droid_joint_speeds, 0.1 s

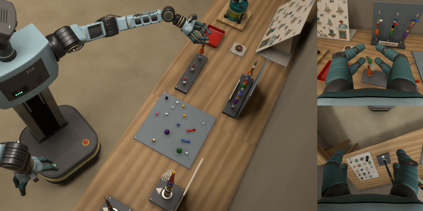R joints 129 33 -110 80 -59 98 134, 500 -172 1132, 0 0 -100, 0 100 0, 112, tips 19 -66 131, 19 66 131, -19 66 131, -19 -66 131. L joints -24 56 62 67 81 -43 54, 372 831 993, 81 45 -38, 49 -87 0, 23, tips 19 20 131, 19 -19 131, -19 -19 131, -19 19 131. Torso joints 660. Base. Camera 966 -86 2239, -32 34 -88, 66 75 5

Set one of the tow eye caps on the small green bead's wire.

[0.00, 0.01, 0.00, 0.01, 0.00, -0.01, 0.00, 0.00, 0.000, 0.000, 0.000, 0.000, 0.000, 0.000, 0.000, 0.000, 0.000, 0.000, 0.000, 0.000, -0.37, -0.35, 0.38, 0.81, -0.33, -0.17, 0.52, 0.80, 0.000, 0.000, 0.000, 0.000, 0.000, 0.000, 0.000, 0.000, 0.000, 0.000, 0.000, 0.000, 0.002, 0.000, 0.000, 0.00]
